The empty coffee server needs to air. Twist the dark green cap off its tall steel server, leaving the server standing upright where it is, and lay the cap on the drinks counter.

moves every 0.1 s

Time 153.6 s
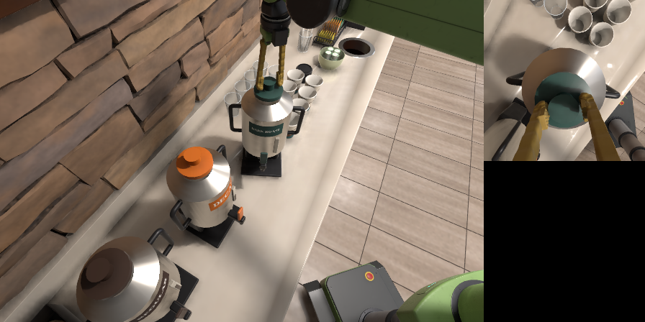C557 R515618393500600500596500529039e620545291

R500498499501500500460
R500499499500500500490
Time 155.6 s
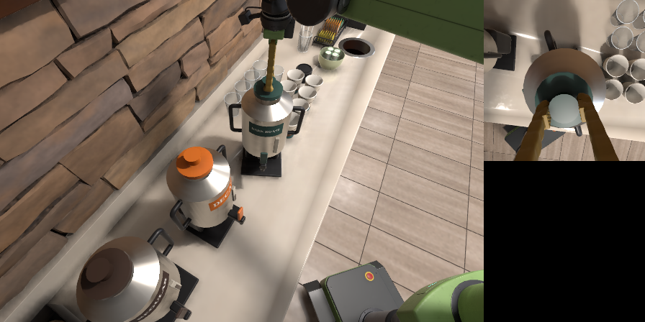C557 R515616393500600500510500600035e619545291

R500495498500476500500
R500492499501480500500
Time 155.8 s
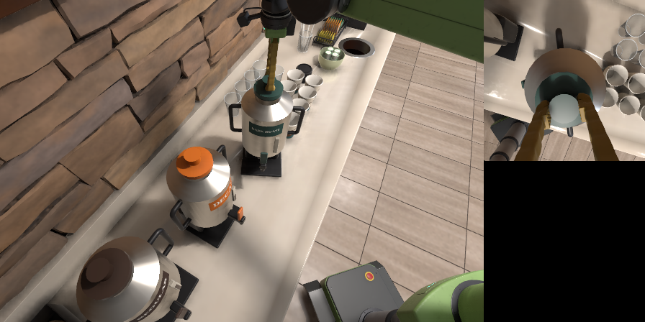C557 R515615393500600500492500600035e620545291

R500487499501484500500
R501483498500489500500
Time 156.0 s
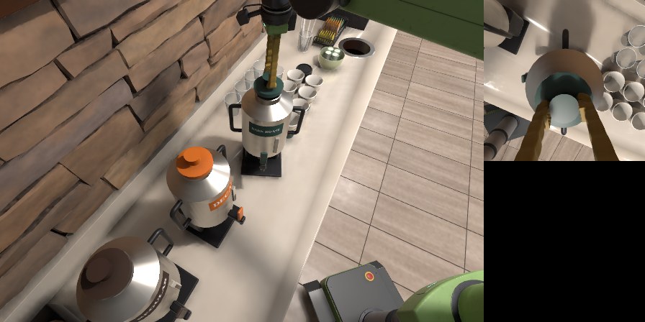C557 R515612393500600500481500598035e620545291

R501482498500494500500
R500484499
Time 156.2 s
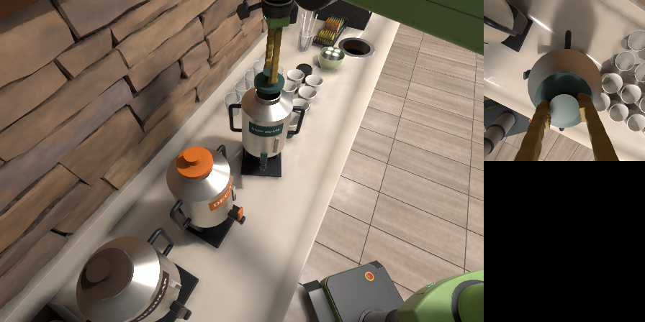C557 R516609393500600500478500598035e620545291

R500490499
hold
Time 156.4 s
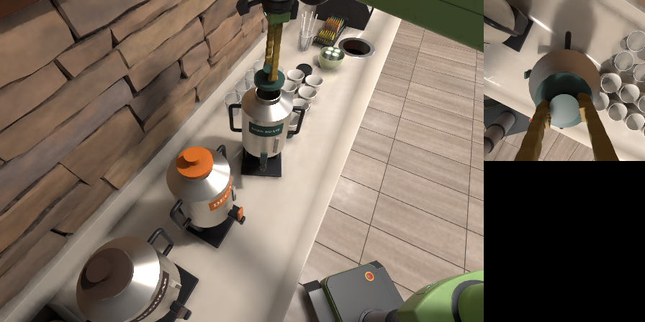C557 R515607393500600500478500598035e620545291

hold
hold
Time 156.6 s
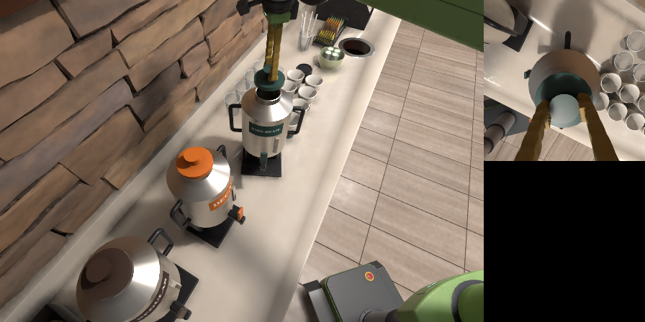C557 R516608393500600500478500598035e620545291

R510498500
R521497502
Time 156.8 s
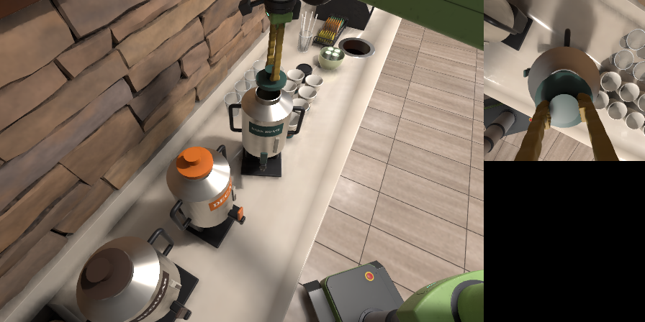C557 R518608393500600500478500598035e621544291

R532496504
R539496506
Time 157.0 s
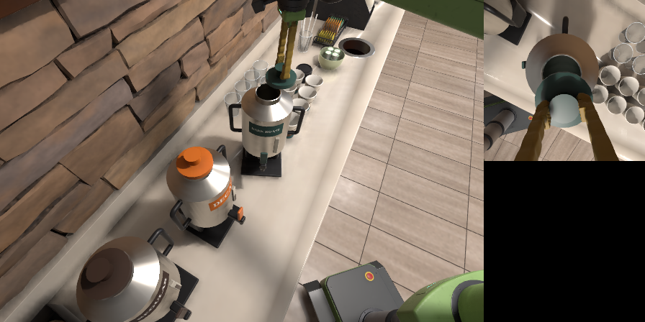C557 R526607395500600500478500598035e625542289

R546497508
R551498508
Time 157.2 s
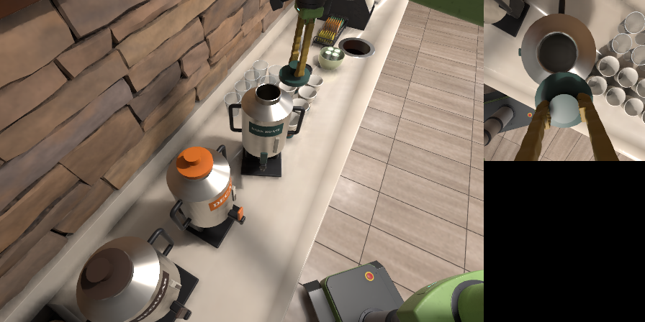C557 R536607397499600500478500598035e630539287

R551502508
R551505508
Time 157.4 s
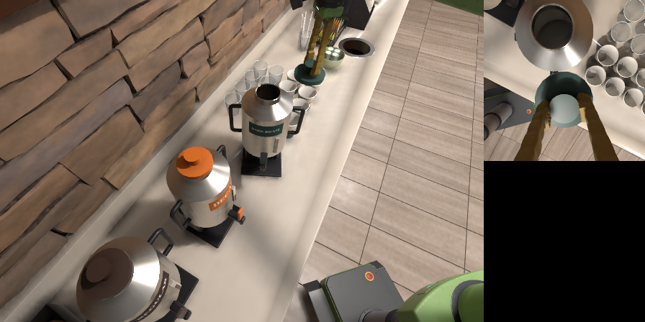C557 R547608399499600500478500598035e636537284

R550511508
R547518508
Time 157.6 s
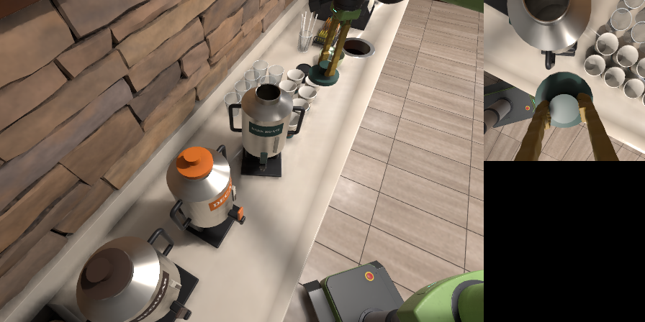C557 R558611402499600500478500598035e641535282

R541528507
R535535505
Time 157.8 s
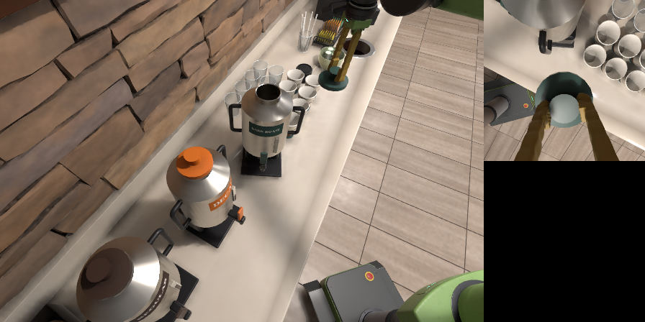C557 R567618403499600500478500598035e644534281

R527542503
R520546502
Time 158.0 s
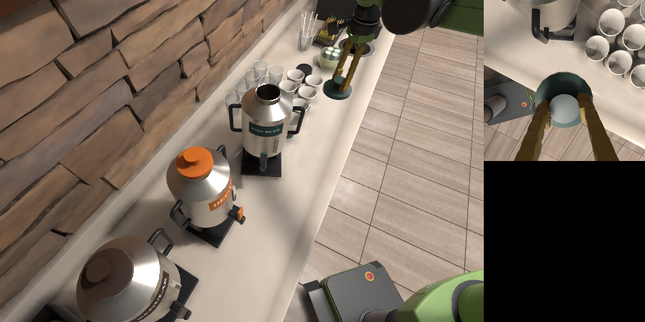C557 R572628404499600500478500598035e646533281

R514548502
R511549501
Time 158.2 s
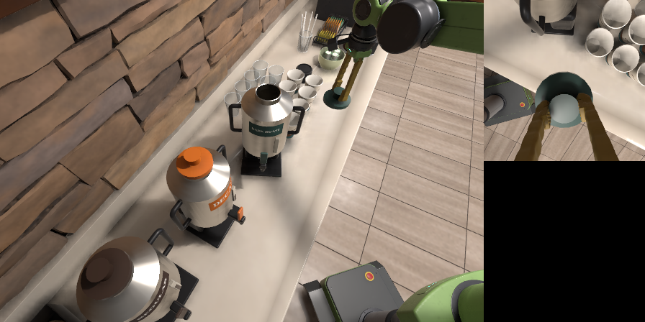C557 R575640405500600500478500598035e645534283

R508550500
R505550500
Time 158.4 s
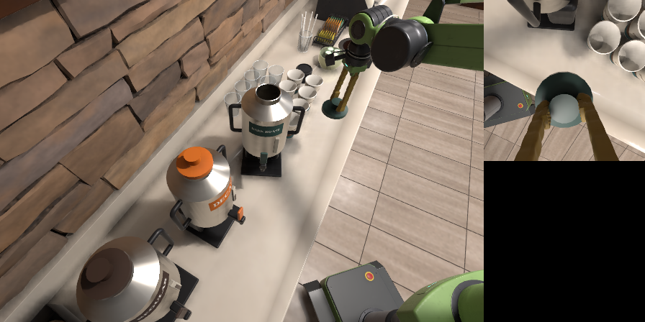C557 R576651405500600500478500598035e644535286

R504550500
R503551500
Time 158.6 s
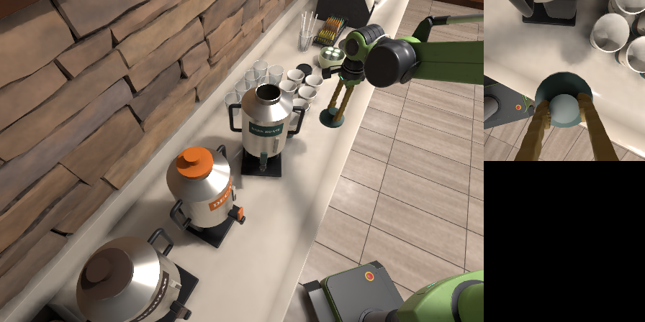C557 R577663405500600500478500598035e642537290

R502550499
R501549499
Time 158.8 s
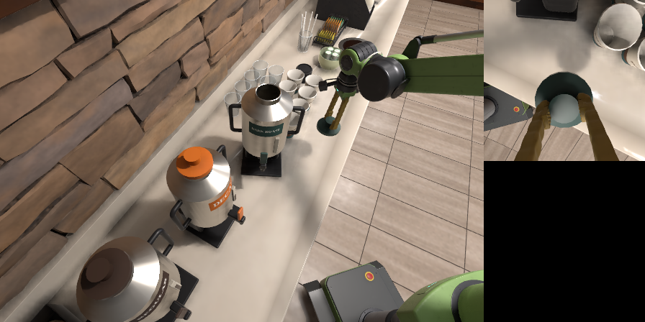C557 R577674405500600500478500598035e639539294

R501550499
R501550499
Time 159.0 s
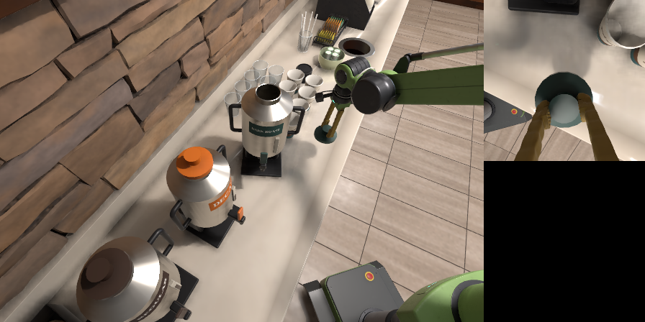C557 R578686405500600500478500598035e637542300

R501548499
R500545499
